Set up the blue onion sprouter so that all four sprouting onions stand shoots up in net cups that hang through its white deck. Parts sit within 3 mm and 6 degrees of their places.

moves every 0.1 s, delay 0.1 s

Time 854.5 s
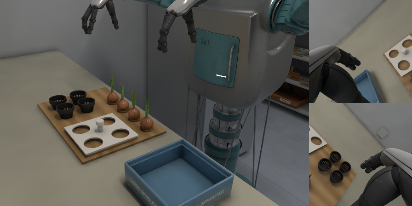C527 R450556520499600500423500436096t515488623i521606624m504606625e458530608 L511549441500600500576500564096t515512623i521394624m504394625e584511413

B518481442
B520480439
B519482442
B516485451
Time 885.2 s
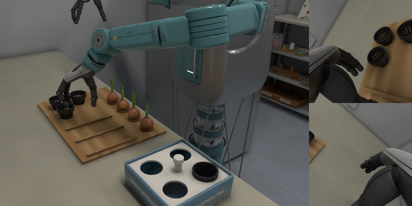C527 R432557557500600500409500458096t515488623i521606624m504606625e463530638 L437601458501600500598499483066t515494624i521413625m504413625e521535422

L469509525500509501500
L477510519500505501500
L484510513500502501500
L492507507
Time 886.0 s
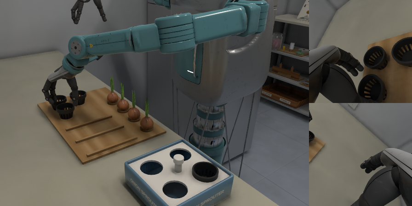C527 R432557557500600500409500458096t515488623i521606624m504606625e463530638 L424606469500600500596500471066t515494624i521413625m504413625e511541433

L500501500t500496500i500503500m500503500
L500507500t500494500i500505500m500505500
L500513500500501500500i500505500m500505500
L499511499t500495500i500505500m500505500
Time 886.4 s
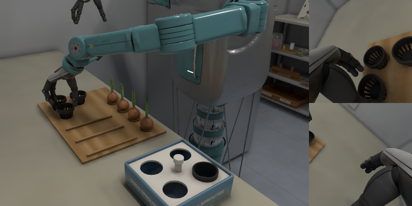C527 R432557557500600500409500458096t515488623i521606624m504606625e463530638 L424608469500600500596500471059t515490624i521416625m504416625e511543433

Lt500501500i500505500m500505500
L500501500t500501500i500501500m500505500
Lt500499500m501500500
Lt500493500i500502500
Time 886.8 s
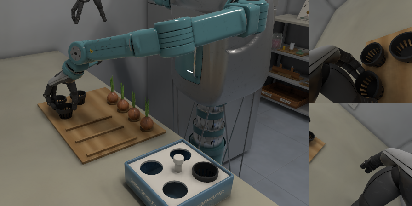C527 R432557557500600500409500458096t515488623i521606624m504606625e463530638 L424610469500600500596500471056t515490624i521419625m504421625e511544434

Li500503500
Lm499502500
Li500504500
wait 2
L503492497t501495500
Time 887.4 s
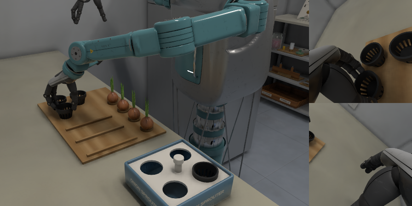C527 R432557557500600500409500458096t515488623i521606624m504606625e463530638 L424610469500600500596500471054t515488624i521419626m504420625e511544433

L507484492
L514479484e515484482
L522480475e521484476
L530484466e531487470
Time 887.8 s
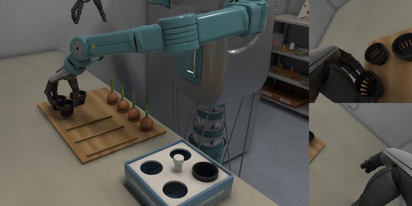C527 R432557557500600500409500458096t515488623i521606624m504606625e463530638 L428603464500600500596500471054t516488625i521419626m504420626e517538426

L535488461
L537491458
L537494458
L537495458e541498478
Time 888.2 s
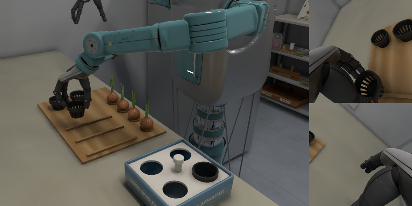C527 R432557557500600500409500458096t515488623i521606624m504606625e463530638 L443599447499600500596501471054t516488625i521419626m504420626e534536413

L537496458e543497481
L538496458
L538496458
L537495458
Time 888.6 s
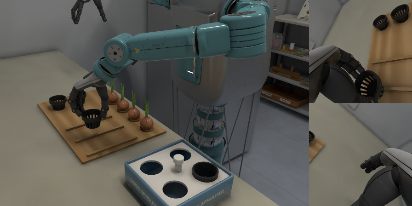C527 R432557557500600500409500458096t515488623i521606624m504606625e463530638 L459597429499600500596501471054t516488625i521419626m504420626e553536406

L537496458
L537496458
L537496458e534500498
L537496458e532499500
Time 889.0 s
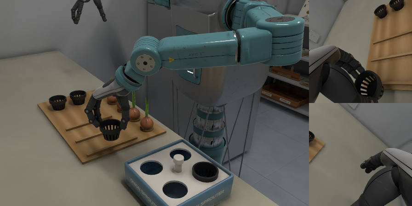C527 R432557557500600500409500458096t515488623i521606624m504606625e463530638 L474595411500600500596501471054t516488625i521419626m504420626e570538404

L537495457e528500501
L538496457
L538497458
L537498458
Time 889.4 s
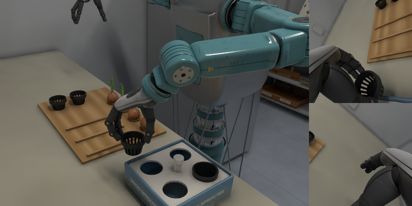C527 R432557557500600500409500458096t515488623i521606624m504606625e463530638 L493593390500600501596501471054t516488625i521419626m504420626e581538405

L536499459
L533502463
L528505468
L520510477
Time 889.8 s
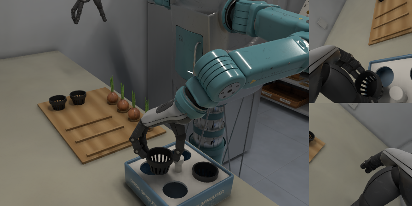C527 R432557557500600500409500458096t515488623i521606624m504606625e463530638 L505593376500600501596501471054t516488625i521419626m504420626e586539405

L512512486t499495500m501502500
L506509493
hold
hold
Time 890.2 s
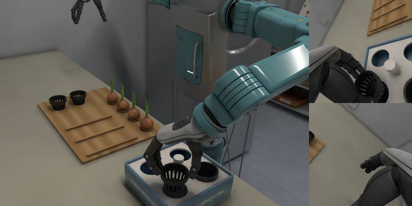C527 R432557557500600500409500458096t515488623i521606624m504606625e463530638 L510597370500600501596500471054t515489625i521419626m504420626e586540405

hold
hold
L500506500
L500512500t501494499m500502499
L500515500
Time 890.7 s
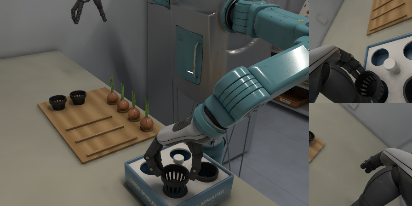C527 R432557557500600500409500458096t515488623i521606624m504606625e463530638 L510599370500600500596500471054t515489625i521419626m504420626e585541405

L500515500
L500512500
L500509500
hold
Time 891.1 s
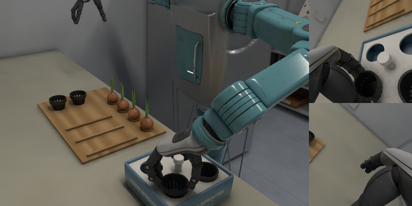C527 R432557557500600500409500458096t515488623i521606624m504606625e463530638 L510604370500600500596500471054t515488624i521419626m504420625e584542405

hold
hold
L501501500t501497500i500502500m500501500
Lt500499500i500501500m500500501
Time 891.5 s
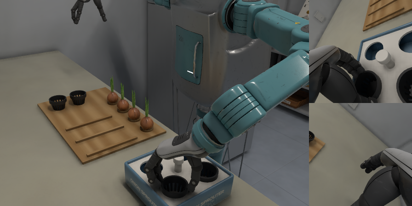C527 R432557557500600500409500458096t515488623i521606624m504606625e463530638 L510605370500600500596500471054t515488624i521419626m504420625e584542405

L500501500t500501500i500499500m500499500
Lt500502500i500498500m500498500
L500499500t500502500i500497500m500497499
L500496500t500503500i500497500m500497500
L499488502t500504500i500496500m500495500
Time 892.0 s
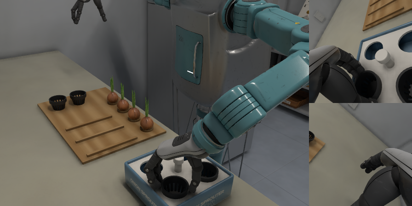C527 R432557557500600500409500458096t515488623i521606624m504606625e463530638 L510605370500600500596500471059t515491624i522417626m504417625e584542405

L497481505t500503500
L491477513t500501500
L484477523500499500500
L477482534
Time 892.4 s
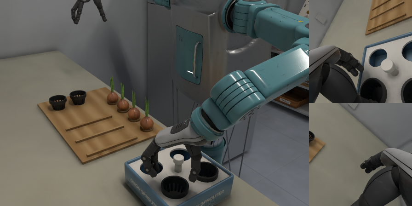C527 R432557557500600500409500458096t515488623i521606624m504606625e463530638 L507597374500600500596500471065t515494624i522414626m504413625e587540406

L472489541e499494499
L470496545
L469500546
L470503546500499500500
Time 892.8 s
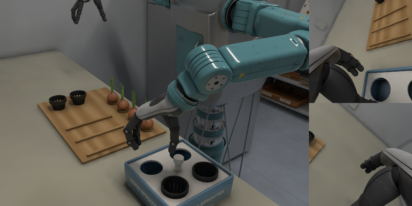C527 R432557557500600500409500458096t515488623i521606624m504606625e463530638 L496593392500600500596500472065t515494624i522414626m504413625e584538405

L469504545
L469504545
L469504546e473496498
L470504546501499500500e469495499
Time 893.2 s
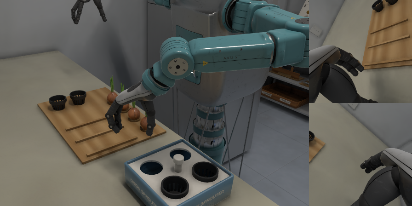C527 R432557557500600500409500458096t515488623i521606624m504606625e463530638 L483595411500600500596500472065t515494624i522414626m504413625e575538404

L470505546e466497500
L470505545e465498501
L469504545500499501500e461497504
L470504546
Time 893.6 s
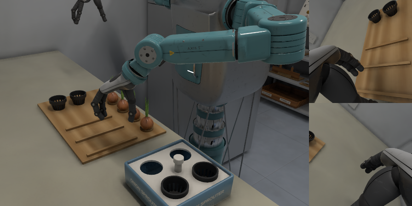C527 R432557557500600500409500458096t515488623i521606624m504606625e463530638 L470597431501600500596499473065t515494624i522414626m504413625e559536405

L470504546
L469504545500499500500
L469505545
L470504545e456500520
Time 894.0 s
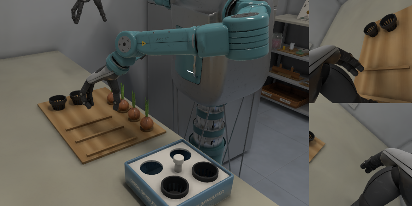C527 R432557557500600500409500458096t515488623i521606624m504606625e463530638 L455599453501600500597499475065t515494624i522414626m504413625e540537410

L470504545e457500523
L470504546500499501500e457502527
L469505546e459505530
L469505545e462506533
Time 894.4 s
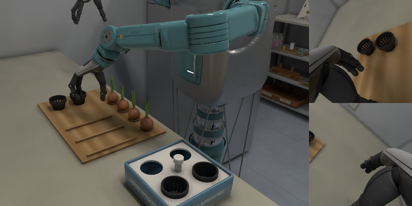C527 R432557557500600500409500458096t515488623i521606624m504606625e463530638 L444600470500600500597500476065t515494624i522414626m504413625e522538422

L471506544e465506535
L474507540e470507534
L477508534500499500500e475508532
L482509525e483507525
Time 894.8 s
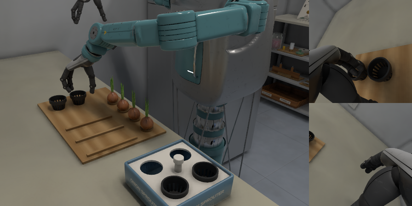C527 R432557557500600500409500458096t515488623i521606624m504606625e463530638 L432603488501600500597499476065t515494624i522413626m504413625e508540437

L488509518
L494506509
L498502503
hold
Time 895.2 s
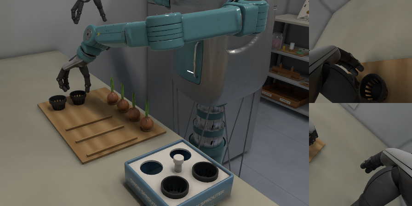C527 R432557557500600500409500458096t515488623i521606624m504606625e463530638 L428606495501600500597499477065t515494624i522413626m504413625e505542442

hold
L501507499t500494500i499504500m500505500
L501514500
L501512500t500494500i500504500m500505500
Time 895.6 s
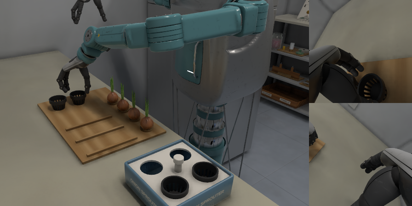C527 R432557557500600500409500458096t515488623i521606624m504606625e463530638 L428609495500600500597500477059t515490624i521416626m504417625e505544442

Lt500500501i500504500m500505500
Lt500501500i500505500m500505500
Lt500499500i500500499m499500500
Lt500493500i500501500m500499500
hold
